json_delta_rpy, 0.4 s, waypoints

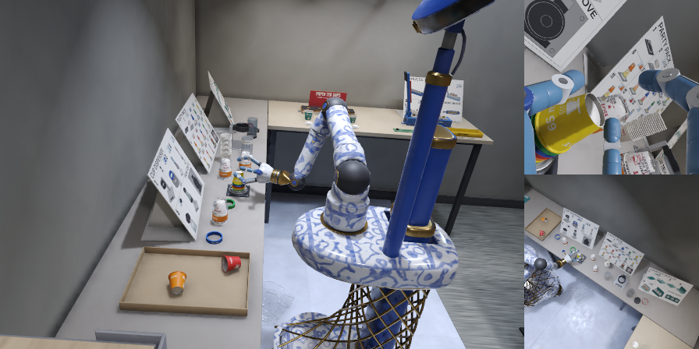R 441 -377 121, 94 -34 1, -29 -81 51, 56, tips 0 -36 147, 31 18 146, -31 19 147. Base. Camera 359 1111 877, -1 -89 -46, -100 -3 7

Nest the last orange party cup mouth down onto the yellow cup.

{"arm": {"position": {"x": 31.3, "y": 57.3, "z": 35.7}, "rotation": {"roll": -4.4, "pitch": 9.1, "yaw": 10.3}, "grip": 0.42, "thumb": {"thumb_x": 0.0, "thumb_y": -0.9, "thumb_z": 0.0}, "index": {"index_x": 1.7, "index_y": 0.8, "index_z": 0.0}, "middle": {"middle_x": -2.0, "middle_y": 0.1, "middle_z": -1.0}}, "base": {"forward": 0.1, "left": 0.3, "turn_left": 0.0}}
